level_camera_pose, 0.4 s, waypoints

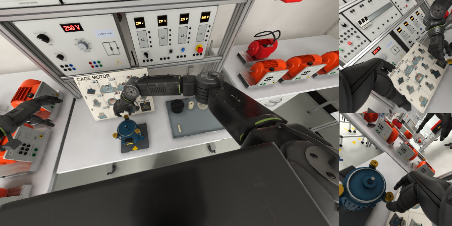R -237 528 294, 0 100 -1, -98 0 -21, 21, tips 12 16 104, 13 63 105, 5 36 62, -9 34 55, -18 33 50. L -448 384 224, 10 91 41, -20 42 -88, 81, tips 13 10 103, 18 -89 104, 3 -90 105, -11 -90 102, -24 -88 86. Base. Camera 721, 0 87 50, 100 0 0
R441632323500600499402500479021t500500500i500500500m500500500r500500500l500500500 L388596306510591541480542412081t500500500i500500500m500500500r500500500l500500500 B500500500

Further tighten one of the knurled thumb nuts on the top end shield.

R441636323500600500402500479021i500501500l499500499
